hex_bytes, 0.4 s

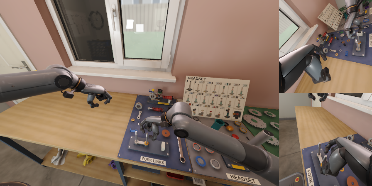R 39 459 266, -29 90 -34, -59 12 80, 14, tips 17 25 108, 26 67 109, 6 44 74, -13 40 66. L -200 336 367, 1 100 0, -79 1 -62, 13, tips 17 -25 108, 26 -67 109, 6 -44 75, -13 -40 67. Base. Camera 569, 0 58 81, 100 0 0

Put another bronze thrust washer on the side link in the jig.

8969656127BC7D885EDB9800800800800800800800800800800800800800800800800800800DC5800800800800800800800800800800800800800800800
